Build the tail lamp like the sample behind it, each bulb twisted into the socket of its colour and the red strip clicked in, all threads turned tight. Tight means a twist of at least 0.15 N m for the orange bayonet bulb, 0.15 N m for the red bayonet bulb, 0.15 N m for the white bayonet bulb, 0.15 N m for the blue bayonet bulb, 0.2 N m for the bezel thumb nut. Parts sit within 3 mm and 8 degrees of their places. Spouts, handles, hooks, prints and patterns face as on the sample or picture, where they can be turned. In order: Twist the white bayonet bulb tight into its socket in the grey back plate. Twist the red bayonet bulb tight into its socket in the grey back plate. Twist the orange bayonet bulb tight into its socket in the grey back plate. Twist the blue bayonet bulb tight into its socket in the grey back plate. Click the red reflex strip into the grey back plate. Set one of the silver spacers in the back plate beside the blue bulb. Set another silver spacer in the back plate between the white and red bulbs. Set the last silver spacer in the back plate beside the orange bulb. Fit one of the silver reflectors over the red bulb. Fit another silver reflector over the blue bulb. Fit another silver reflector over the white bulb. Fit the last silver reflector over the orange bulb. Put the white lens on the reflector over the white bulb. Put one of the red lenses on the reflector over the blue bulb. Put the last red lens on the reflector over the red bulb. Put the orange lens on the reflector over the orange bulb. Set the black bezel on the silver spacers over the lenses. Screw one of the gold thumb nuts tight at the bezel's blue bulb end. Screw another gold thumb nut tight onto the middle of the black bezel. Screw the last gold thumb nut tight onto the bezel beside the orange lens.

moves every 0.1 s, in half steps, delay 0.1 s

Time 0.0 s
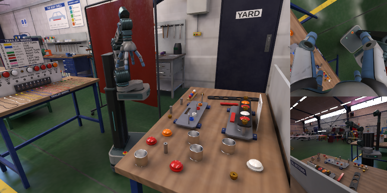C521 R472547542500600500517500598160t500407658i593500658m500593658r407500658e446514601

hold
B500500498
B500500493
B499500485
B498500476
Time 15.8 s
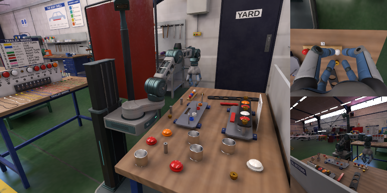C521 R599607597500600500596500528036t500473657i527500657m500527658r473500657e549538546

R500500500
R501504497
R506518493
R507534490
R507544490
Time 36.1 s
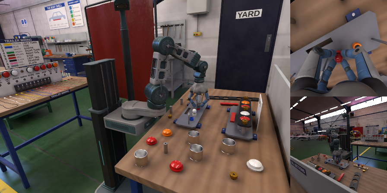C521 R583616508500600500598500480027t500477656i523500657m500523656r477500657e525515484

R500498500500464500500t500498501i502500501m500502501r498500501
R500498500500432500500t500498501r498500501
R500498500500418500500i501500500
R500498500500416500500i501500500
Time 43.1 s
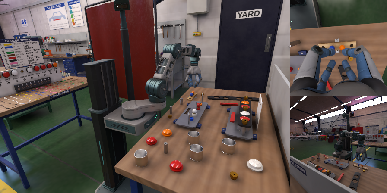C521 R594604583499600500598501521035t500473657i527500657m500527658r473500657e544528531

R501516513
hold
R499500498500500500500
hold
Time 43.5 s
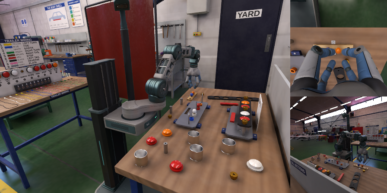C521 R595607586500600500596500527035t500473657i527500657m500527658r473500657e545530535

hold
R501516497
R501532497
R502542499
R500544500
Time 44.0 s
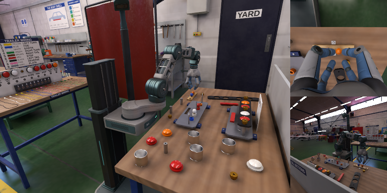C521 R595610585500600500596500527035t500473657i527500657m500527658r473500657e546531535

R499538498
R499530498
R500520500
R498514501t500505500i494500500m500494500r505500500
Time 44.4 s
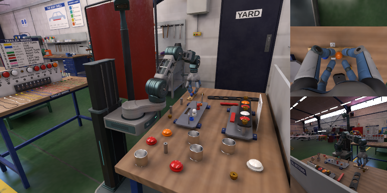C521 R595618585500600500596500527035t500473657i527500657m500527658r473500657e547532536

Rt500511500i488500500m500488500r511500500
R500502500t500509500i491500500m500491500r508500500
Rt500504498i492500496m500491496r508500497
Rt500509494i483500490m500482490r516500491
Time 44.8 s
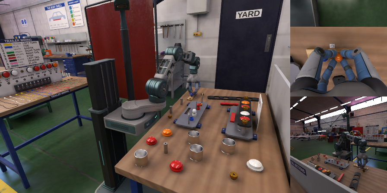C521 R595620585500600500596500527021t500480658i520500658m500520658r480500658e547533536

Rt500516490i474500483m500473483r526500484
Rt500517491i473500484m500473483r527500484
Ri474500484r526500484
hold
R500498500
R500484500
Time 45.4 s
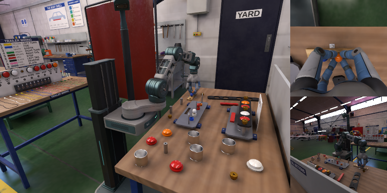C521 R595620585500600500596500527018t500482656i518500656m500518657r482500656e547533536

R499464498
R499438489
R498422477500498500500
R497424451500492500500
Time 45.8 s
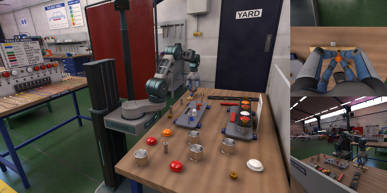C521 R595613585500600500596500527018t500482656i518500656m500518657r482500656e546531534

R495440423500486500500
R494458401501482502500
R494470395499482503500
R493476393498482501500
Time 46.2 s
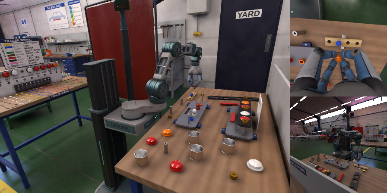C521 R594600570501600501594499535018t500482656i518500656m500518657r482500656e541523522

R493478393498482501500
R494476391500482500500e474484419
R495478392500482500500
R494482391498482501500
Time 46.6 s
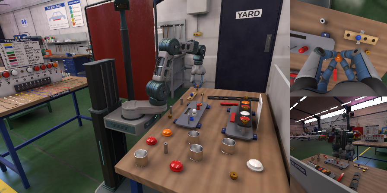C521 R593595547501600500588499548018t500482656i518500656m500518657r482500656e535518505

R493492398499482503500
R494524419499482503500
R496552444498482501500
R499554474500482500500
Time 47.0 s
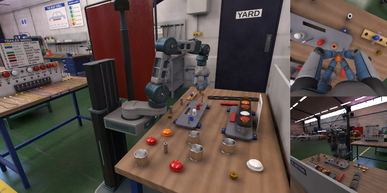C521 R592595526500600501581500559018t500482656i518500656m500518657r482500656e530516492

R499540489500484500500
R500522496500490500500
hold
hold
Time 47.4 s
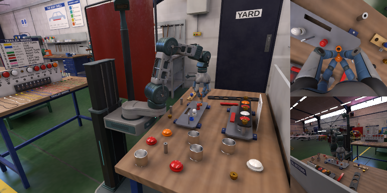C521 R591604522500600500574500568018t500482656i518500656m500518657r482500656e531517490

hold
R498508501
R498518501
R499526498
R499526498
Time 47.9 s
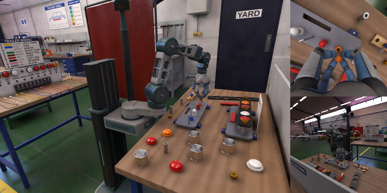C521 R591606523500600500574500568018t500482656i518500656m500518657r482500656e531517490

R500528500
R500528500
R500526500
R500522500
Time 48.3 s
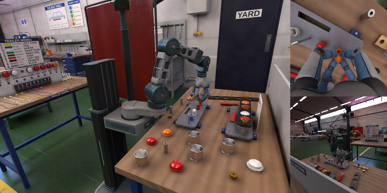C521 R591612523500600500574500568018t500482656i518500656m500518657r482500656e533518491

R500518500
R500512500
hold
hold
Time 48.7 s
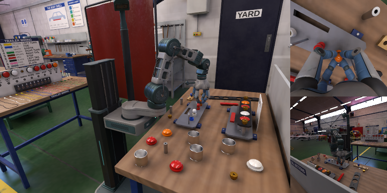C521 R591615523500600500574500568017t500482656i518500656m500518656r482500656e534518492

R502506499500534500500t500518490i470499481m500469479r530499480
R502506499500570500500t500519489i469499479m500468478r532499478
R502504499498586501500i469499479r532499478
R502504499498588501500i469499479r532499478
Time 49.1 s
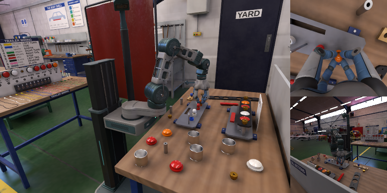C521 R591615523500600500587499549017t500482655i518500656m500518656r482500656e534518492

R502504499500588500500i469499479r532499478
R502504499502582499500t500515493i476499486m500475485r525499485
R502504499500552500500t500505498i491500496m500491496r509500496
Rt500499500i501500500m500501500r499500500
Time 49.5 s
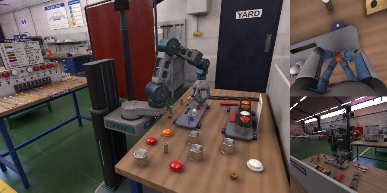C521 R591615523500600500599500489017t500482655i518500656m500518656r482500656e533517494

R502504499500504500500t500497500i503500500m500503500r497500500
Rt500496500i504500500m500504500r496500500
hold
hold
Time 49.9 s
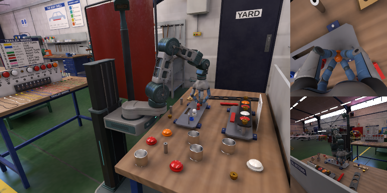C521 R591616522500600500598500481024t500478656i521500656m500521657r479500656e534517494

Ri502500500m500503500r498500500
R500498500500494500500t500498501i503500501m500503501r497500501
R500498500500466500500t500497501i503500501m500503501
R500498500500434500500
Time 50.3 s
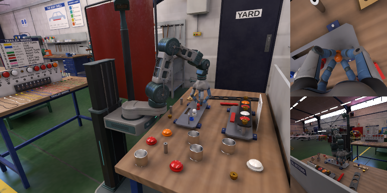C521 R591616522500600500598500482029t500476656i524500657m500524657r476500656e534517494

R500500500500418500500m500502500
R500500500500414500500i501500500r499500500
R500498500500414500500i501500500
R500498500500420500500
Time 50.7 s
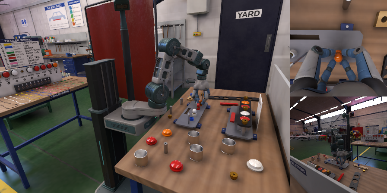C521 R591615523500600500594500535033t500474657i526500657m500526657r474500657e534518493

R500500500500450500500
hold
R500500500500498500500
Rt500505500i494500500m500495500r505500500
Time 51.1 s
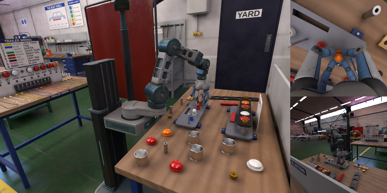C521 R591615523500600500574500568034t500474657i526500657m500527657r474500657e534518492

Rt500503500i497500499m500497499r503500499
Rt500508496i486500494m500485494r514500494
Rt500504500i496500500m500496500r504500500
Rt500500501i503500501
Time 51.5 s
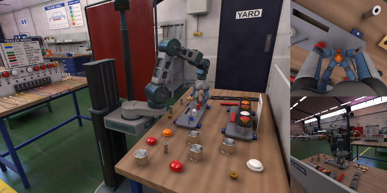C521 R591615523500600500574500568025t500478656i521500656m500522656r479500656e534518492

Rt500502499i494500497m500496498r504500498
Rt500512493i480500488m500481489r518500489
Rt500518489i472500483m500474483r526500483
R500498500500506500500m500476485
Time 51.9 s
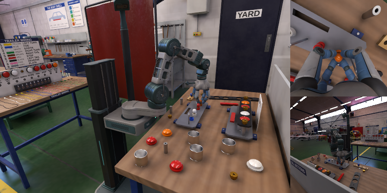C521 R591615523500600500574500568019t500480656i520500655m500518655r482500655e534518492

R500498500500534500500t500516491m500476485r525500484
R500496500500566500500i474500484
R500496500500582500500t500517490i472500483m500474483r527500482
R500496500500586500500t500518490i471500482m500473482r528500481
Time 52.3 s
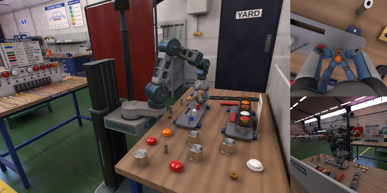C521 R591616523500600500588500548018t500481655i519500655m500517655r482500655e534518493

R500496500500586500500
R500496500500580500500
R500496500500552500500
Rt500519489i470500481m500475484
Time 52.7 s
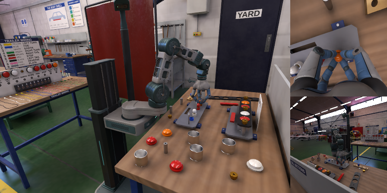C521 R591616522500600500599500490018t500480655i520500656m500516654r483500654e534517494

R499496503500506500500
hold
hold
Rt500515492i477500487m500480489r521500487
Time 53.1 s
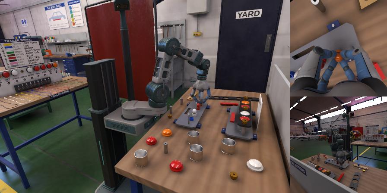C521 R591616522500600500598500481018t500480655i520500656m500517654r483500654e534517494

R499492503t500505498i492500496m500493497r508500496
R499482503t500499500i501500500m500501500r499500500
R499470503t500497500i503500500m500503500r497500500
R501460502t500496500i505500500m500504499r497500499
R500462500i506500500m500506500r495500500
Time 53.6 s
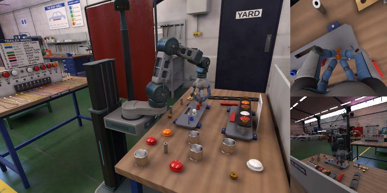C521 R591611523500600500598500480022t500478655i521500656m500519655r481500655e532517494

R499478498t500495501i506500501m500507501r493500501
Rt500496501m500507502r493500502
R500500500t500496501i503500501r494500502
R500500500t500497501i503500501m500504502
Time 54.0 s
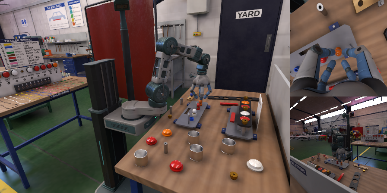C521 R591607523500600500598500480035t500473656i527500656m500526656r474500656e531516493

R500496500t500498501i502500501
R499476503t500505498i492500497m500492497r508500497
R500456509500498500500t500502500i498500500m500499500r501500500
R500446533500490500500t500508497i488500495m500487495r512500496
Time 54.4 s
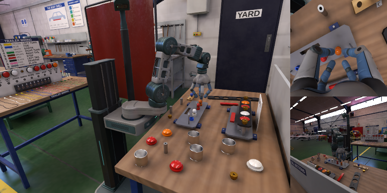C521 R591604523500600500598500480034t500473656i526500656m500526656r474500656e530516493

R499450560500484500500t500499502i503500502m500503502r497500502
R497476585500480500500t500506498i490500496m500490496r510500496
R496506597500478500500t500496502i506500503m500506503r494500503
R498522600500478500500m500505502r495500502
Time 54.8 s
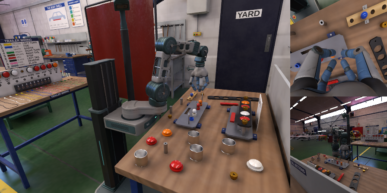C521 R591596537500600500600500492024t500477656i521500655m500520655r479500655e530516498

R498524602500480500500
R497522603500480500500m500504501
R496522601500478500500
R497522594500478500500
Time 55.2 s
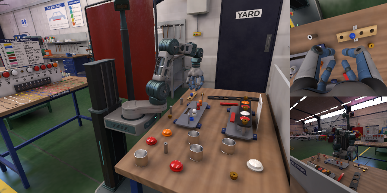C521 R590601558500600500600500508035t500473657i527500657m500527657r473500657e536519511

R497522585502480499500
R499520564502480499500
R499518540502480499500
R501510517
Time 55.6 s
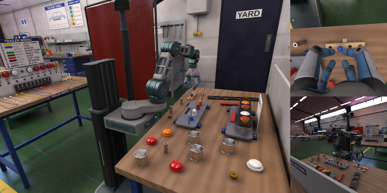C521 R590606575499600499597501523036t500473657i527500657m500527657r473500657e540524524

R500502504502496499500
hold
hold
R499516498
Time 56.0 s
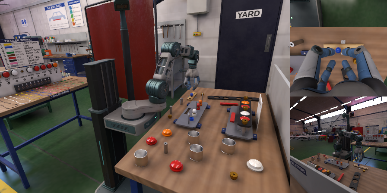C521 R590607576500600500596500526036t500473657i527500657m500527657r473500657e541524526

R498534496
R499544498
R499546498
R500540500
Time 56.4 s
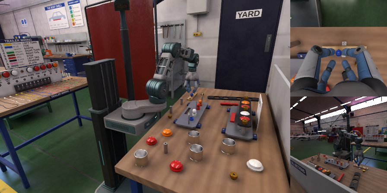C521 R590614576500600500596500526036t500473657i527500657m500527657r473500657e542525526

R501532497
R502520499
R500512500t500506500i494500500m500494500r505500500e505508497
R498506501t500512500i488500500m500488500r511500500
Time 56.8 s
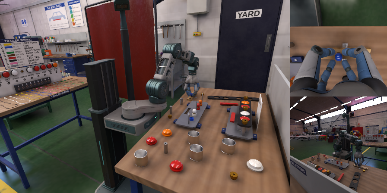C521 R590620575500600500597500526036t500473657i527500657m500527657r473500657e543527527

R499504498t500505500i496500500m500496500r504500500
Rt500506497i490500496m500491496r510500496
Rt500511493i481500489m500481489r519500490
Rt500518490i472500483m500472483r528500484
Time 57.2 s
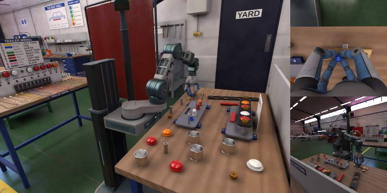C521 R590621575500600500597500526020t500481656i519500657m500520657r480500657e544528527

Rm500473484
Rt500511495i481500490m500481490r519500490
Rr517500491
R500496500
R500482500
R499464498
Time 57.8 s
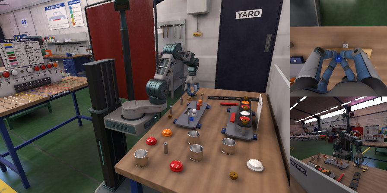C521 R590620575500600500597500526018t500482656i518500656m500519656r482500656e544528527

R496440486
R492426468
R485432439500494500500i480500489m500480489r519500489
R476448414498488501500t500513493i477500487m500477487r522500487
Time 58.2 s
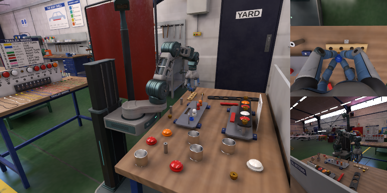C521 R589607571500600501596500527018t500482656i518500656m500519656r482500656e540524522

R474468400498488501500t500515492i475500485m500475485r525500485
R473482394498488501500t500516491i473500484m500474484r526500484
R472490392498488501500
R472490392500488500500
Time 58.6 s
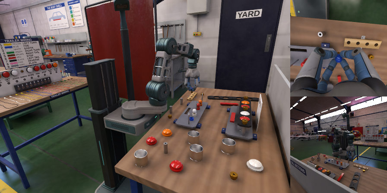C521 R583601550501600500593499536017t500482656i518500656m500519656r482500656e532517506

R472490392501488502500
R472492392499486503500
R472492392498486501500
R471490394498488501500
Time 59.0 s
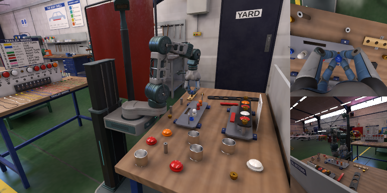C521 R577600527500600501590499544017t500482655i518500656m500519656r482500656e521514489

R470490393498488501500
R472490392498488501500
R472490392498488501500
R473492394499488503500
